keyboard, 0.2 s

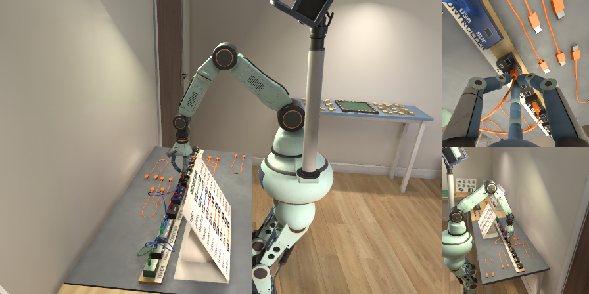R -157 756 1398, -1 100 -1, -43 1 90, 11, tips 0 -16 145, 10 6 145, -12 7 145. Base. Camera 843, 2 41 91, 100 -4 0

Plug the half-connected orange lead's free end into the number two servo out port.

> r17 w1 z19 thumb 0 -2 1 middle -1 1 1
